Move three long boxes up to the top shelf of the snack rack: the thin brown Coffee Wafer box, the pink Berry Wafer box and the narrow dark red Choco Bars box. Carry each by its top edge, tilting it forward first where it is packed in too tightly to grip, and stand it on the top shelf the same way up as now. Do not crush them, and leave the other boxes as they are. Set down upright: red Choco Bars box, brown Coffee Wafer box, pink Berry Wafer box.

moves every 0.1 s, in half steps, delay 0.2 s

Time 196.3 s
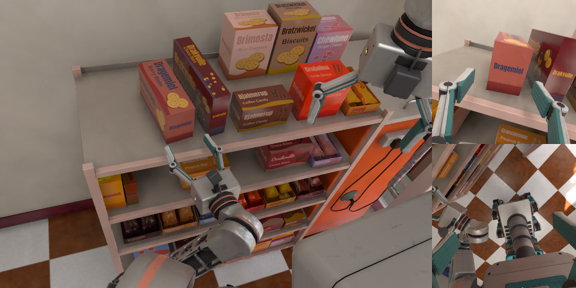C551 R571605342500600500595500468144e626568285 L502677380456506590590499544095e469726301

L458620468492510502460
L442614498490510501482
L429600525489510499500
L420584550489508499500
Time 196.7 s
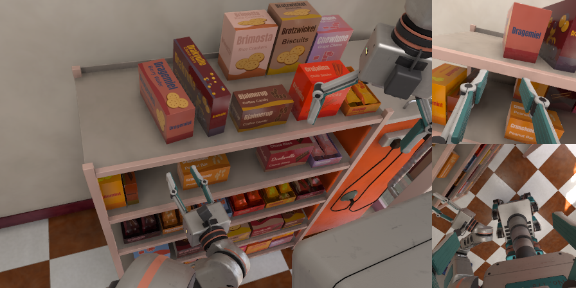C551 R571605342500600500595500468144e626568285 L497696373460507592592502540055e447721292

L413568568489508499500
L409558580489506499500
L404550584489504499500
L407546583488504500500e422380551
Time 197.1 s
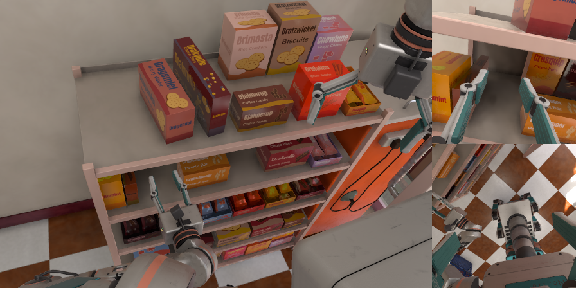C551 R571605342500600500595500468144e627568285 L485708381465511593594504535055e429708299

L411542579488506500500
L424536568490506501500
L443526551491504500500
L465518531
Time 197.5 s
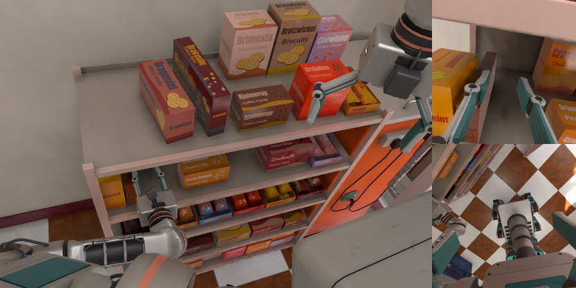C551 R571605342500600500595500468144e627568285 L468717397468517593595506532046e412684309

hold
L494502506
hold
hold
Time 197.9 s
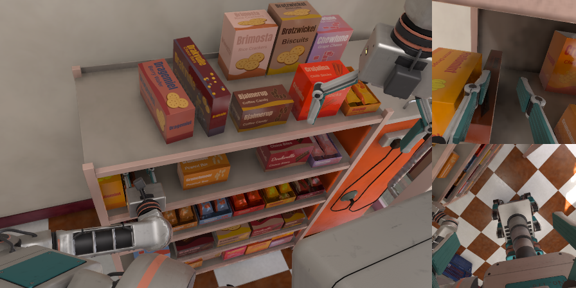C551 R571605342500600500595500468144e627568285 L463719401468519593595507531046e410680309

hold
L502508501
L504514502
L503518499
L504514497
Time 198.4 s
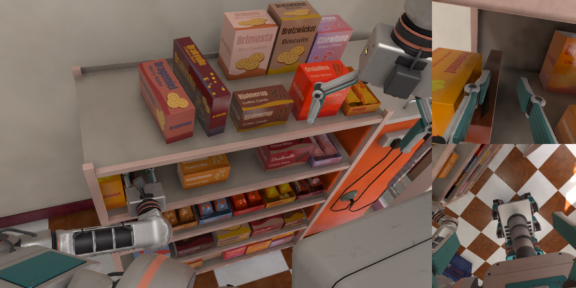C551 R571605342500600500595500468144e626568285 L463720401468519593595507531046e411680309

L503510490
L506510481
L509510471
L509508466
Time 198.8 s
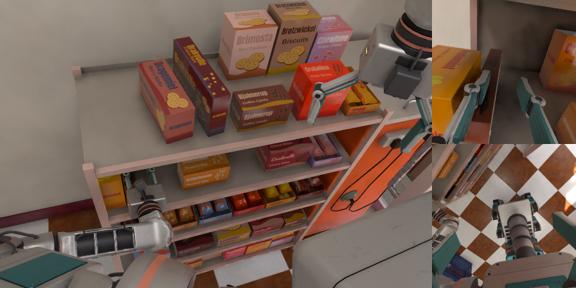C551 R571605342500600500595500468144e626568285 L464721401468518593595507531047e411682309

L509508471
L505508478
L505502482
L506494481498500499500
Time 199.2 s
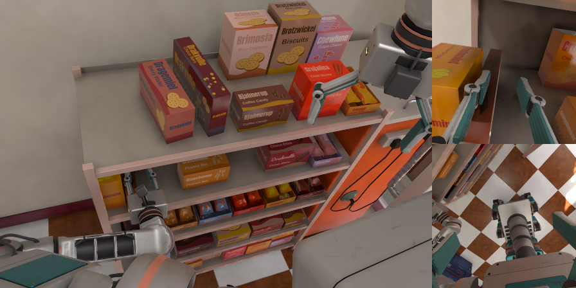C551 R571605342500600500595500468144e626568285 L465721397469518593595507531046e411682308

L511492463504500502500
L515492444510500503500
L513498425514500503500
L507500424516502504500
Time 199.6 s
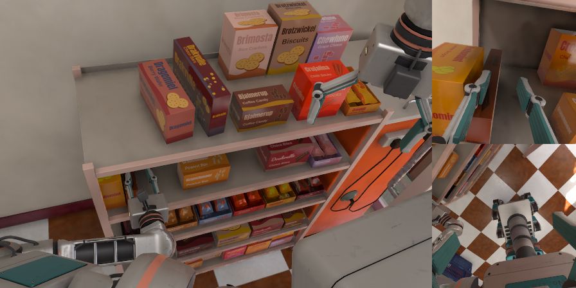C551 R571605342500600500595500468144e626568285 L466720393469517593595508530046e411682307

L503500445
L500500470
L500500491
L501500498502498501500
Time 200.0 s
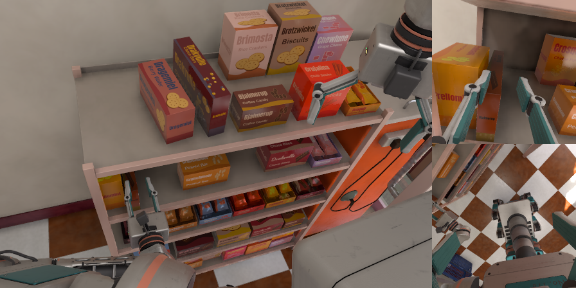C551 R571605342500600500595500468144e626568285 L468720381469509595595507530046e410686301

hold
hold
hold
L489502499502500496500
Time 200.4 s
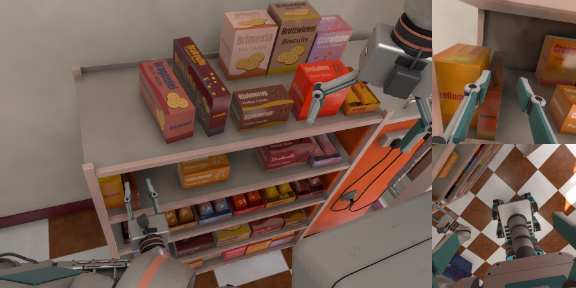C551 R571605342500600500595500468144e626568285 L468720381469509595595507531046e411687300

L477504496502500492500
L472518494503500490500
L473532495503500490500
L484542496502500492500
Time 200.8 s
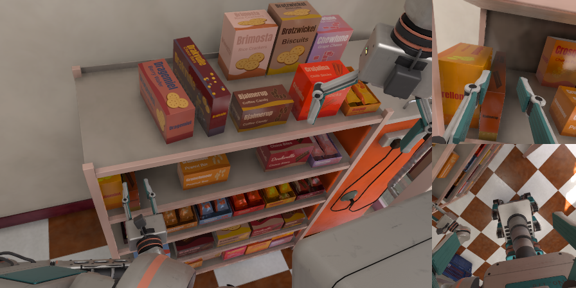C551 R571605342500600500595500468144e626568285 L466720380469509595595504531046e410685300

L489550499498500495487
L493550501
L491550500
hold
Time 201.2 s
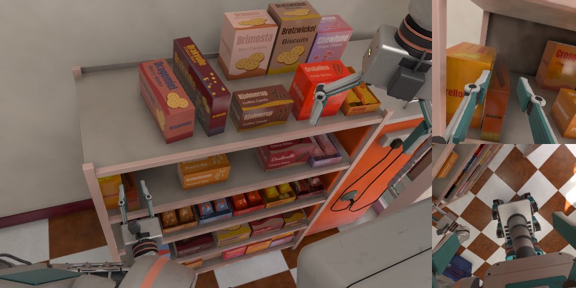C551 R572605341500600500595500468144e627568285 L464722380470503595595501530046e409684300

L496548503
L502544508484496491500
L509542512483492489500e517520511
L523542517483486489500
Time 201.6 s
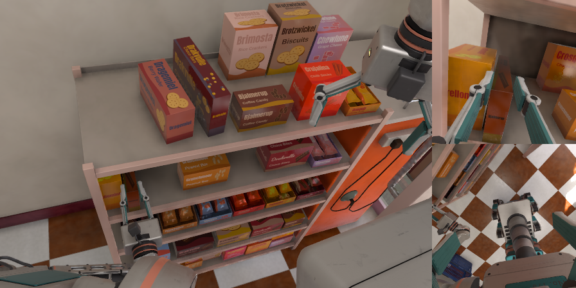C551 R572605341500600500595500468144e627568285 L463722380469501595595502531035e409685299

L534542521486484488500
L538546518488486489500
L531552515488488489500
L516556509
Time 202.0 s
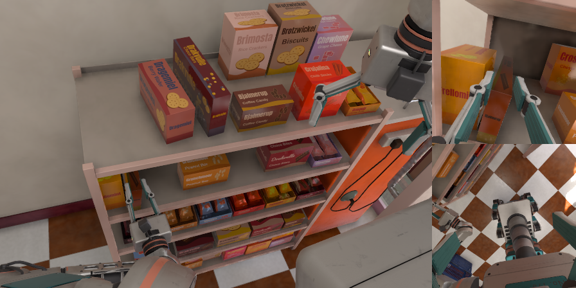C551 R571605340500600500595500468144e627568285 L467721381461502592592502539035e414693299

L505556503486496488514
hold
hold
L495556497
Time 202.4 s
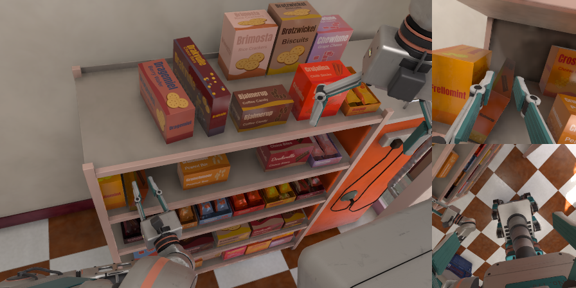C551 R572605341500600500595500468144e627568285 L471721383457500590590502543050e421701298

L496556500
L490554510
L481554526
L496506507498500499500
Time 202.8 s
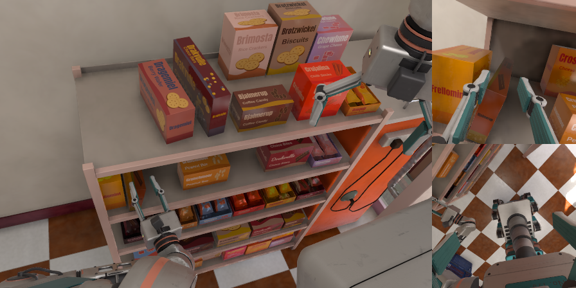C551 R572605340500600500595500468144e627568285 L471721383457500590590503543049e421701298

L498506508
hold
hold
hold
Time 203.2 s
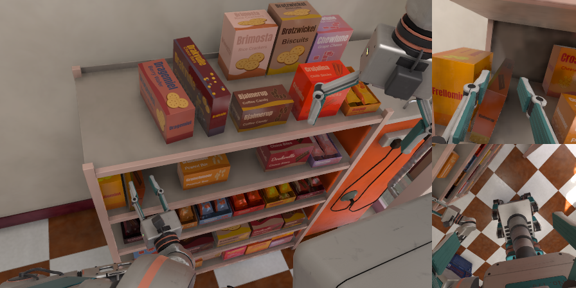C551 R571606342500600500595500468144e627568285 L471721384456499590590506544049e422702298

L500510500
L497510496497504494500
L492512493495506493500
L488512489493510492500
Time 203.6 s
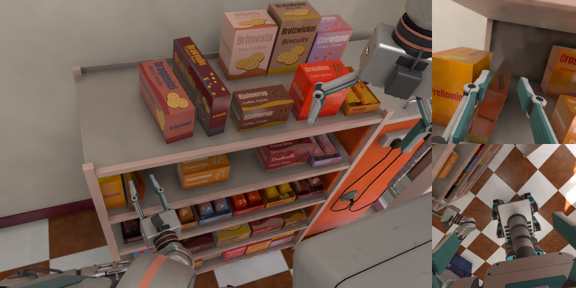C551 R571605342500600500595500468144e626568285 L471721384457499590590504543048e421701299

L484512487493510492500
L484514484493512492500
L484514484493510492500
L485512485491510491500
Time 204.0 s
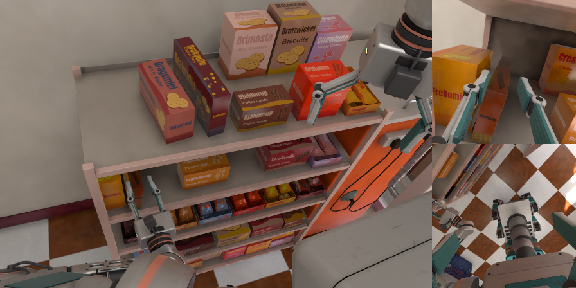C551 R571605342500600500595500468144e627568285 L468721383462503593593502538048e415694300

L485512485491510491504
L483508486491510491500
L484504487491508491500
L487502491
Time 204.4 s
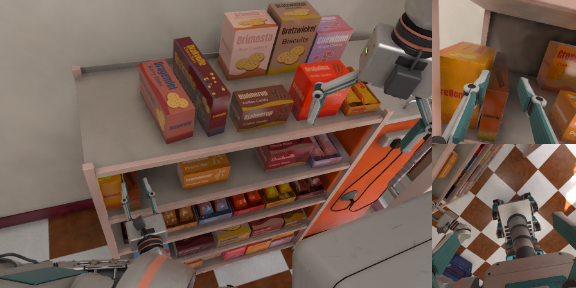C551 R571605342500600500595500468144e627568285 L465721381467506594595500533049e411687300

hold
hold
hold
hold
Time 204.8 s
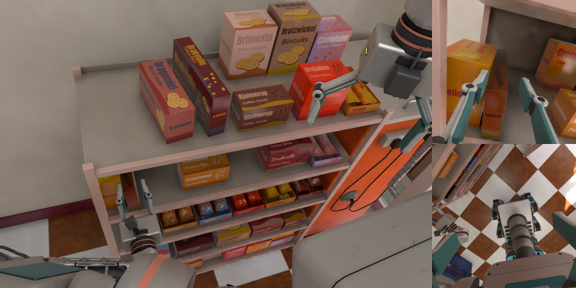C551 R571605342500600500595500468144e627568285 L463721380471510595595498530052e407680301

hold
L500496496499498502500
L501490494
L500488496499498502500
L501492498
hold
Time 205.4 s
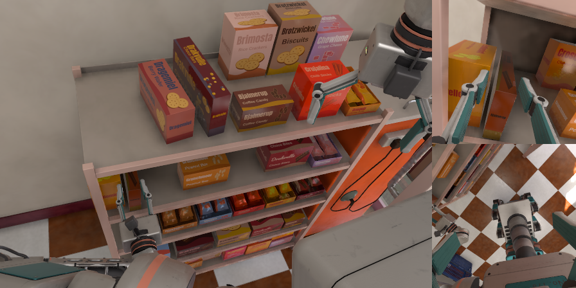C551 R571605342500600500595500468144e627568285 L463720379470510595595499531052e407680301

hold
hold
hold
hold
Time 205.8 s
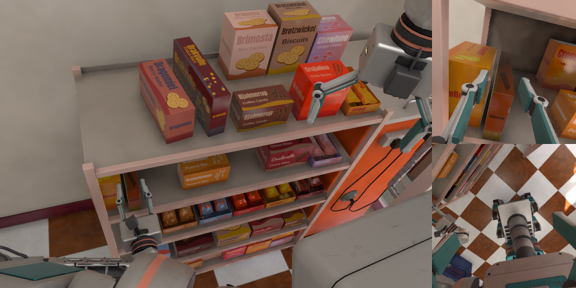C551 R571605342500600500595500468144e627568285 L463719379469510595595499531052e407680301

hold
L500502500502500501495
L501506503501502503500
L501516503501504503500
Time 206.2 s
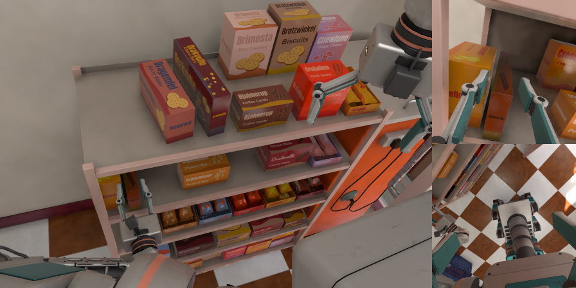C551 R571605342500600500595500468144e627568285 L463719379469510595595499531051e407680301

L501528503
L500540500502502501500
L500542500
L500534500
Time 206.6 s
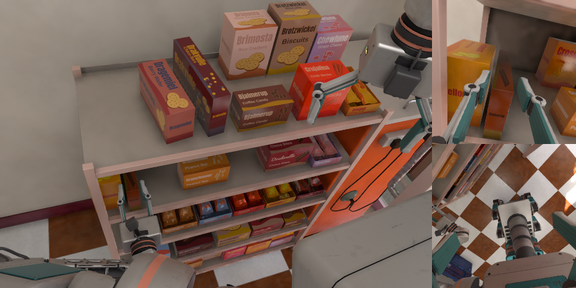C551 R571605342500600500595500468144e627568285 L463722380471509595596500529048e408681301

L500520500
hold
hold
L500500500500500500486
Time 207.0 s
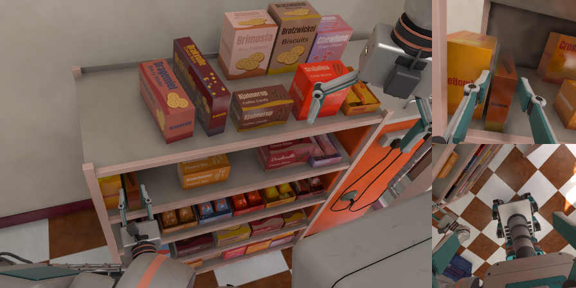C551 R571605342500600500595500468144e627568285 L464727380471508595596500529048e409684300

hold
hold
hold
hold
hold
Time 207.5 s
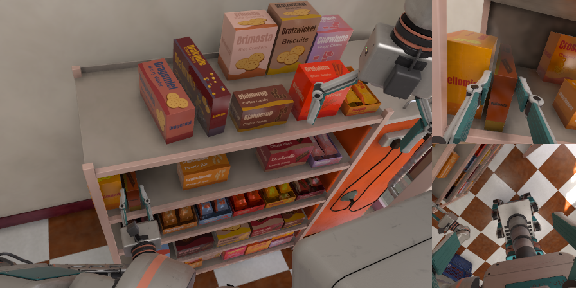C551 R571605342500600500595500468144e627568285 L464728380471508595596500529035e409685300

L500500500498500499497
L504498505498498499500
L510496510496494498500
L522496514498488499500
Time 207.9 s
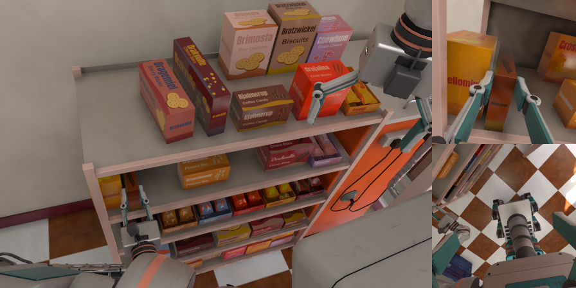C551 R571605342500600500595500468144e627568285 L464728380471508595596500529035e409685300

L531498515498486499500
L531502510500486500500
L527504505502490501500
L517504502502494501500
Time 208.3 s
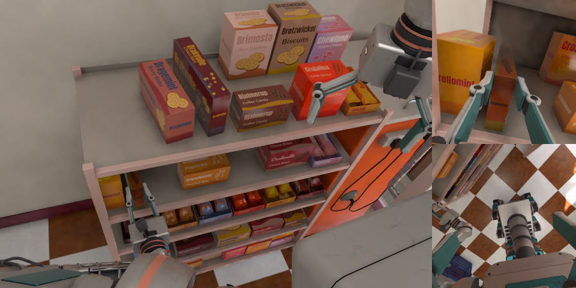C551 R571605342500600500595500468144e627568285 L467727382464509593593501536035e413691300

L509502500500498500512
hold
hold
hold
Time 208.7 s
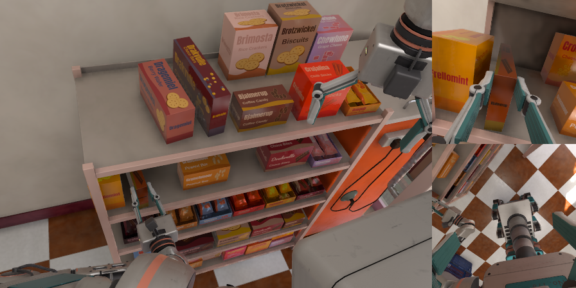C551 R571605342500600500595500468144e627568285 L470728382460508591592501540043e419698299

L499500502
L493500512
L487500527
L477500551
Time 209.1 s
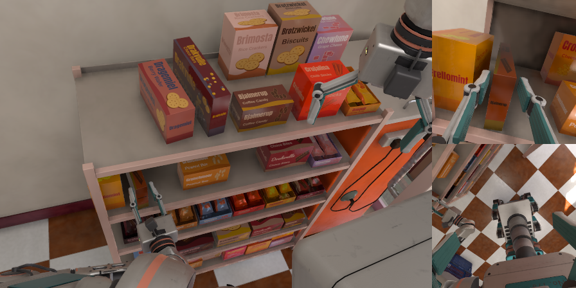C551 R571605342500600500595500468144e627568285 L470728382461509592592501539048e419698299

L470500568
L465500581
L465500581
L469500570500500500500
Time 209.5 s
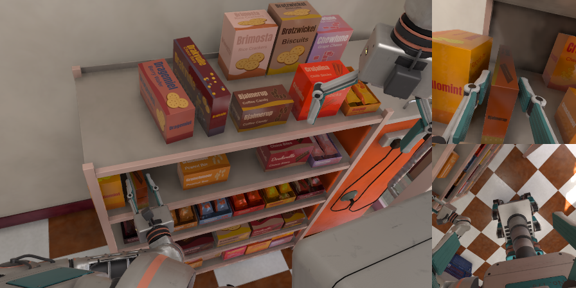C551 R571605342500600500595500468144e627568285 L466728391460508591592501540048e418695302

L477500551e496480525
L486500529
hold
L498500504
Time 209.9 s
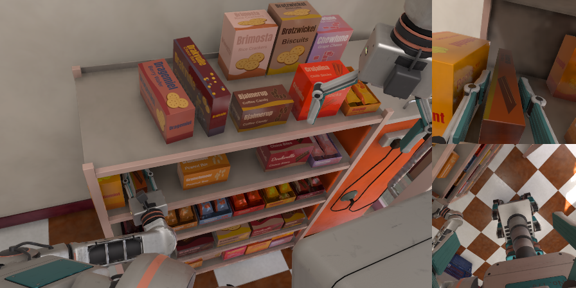C551 R571605342500600500595500468144e627568285 L461728402460508591592501540048e417691308

hold
hold
L500500500500500500486
hold
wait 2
